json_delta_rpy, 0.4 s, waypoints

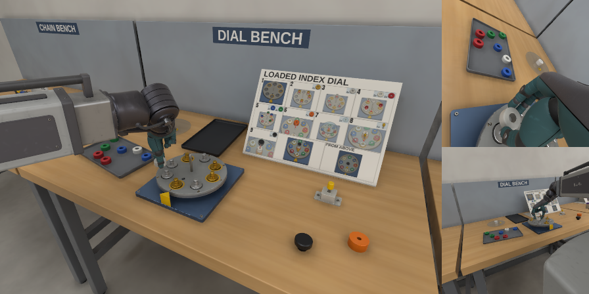R 592 -114 99, 1 1 -100, 68 74 1, 28, tips 15 25 122, 23 69 123, 6 69 123, -8 29 66, -17 31 59. Base. Camera 138 -590 494, 74 45 -50, 50 -86 -3

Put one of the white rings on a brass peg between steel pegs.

{"arm": {"position": {"x": -14.7, "y": -62.9, "z": -4.9}, "rotation": {"roll": -0.4, "pitch": 0.3, "yaw": 0.0}, "grip": 0.15, "thumb": {"thumb_x": 0.6, "thumb_y": 6.7, "thumb_z": -1.6}, "index": {"index_x": -0.3, "index_y": -3.4, "index_z": -0.4}, "middle": {"middle_x": 0.0, "middle_y": -3.2, "middle_z": -0.8}, "ring": {"ring_x": -0.2, "ring_y": -0.1, "ring_z": -0.5}, "little": {"little_x": 0.6, "little_y": 0.2, "little_z": 0.8}}}
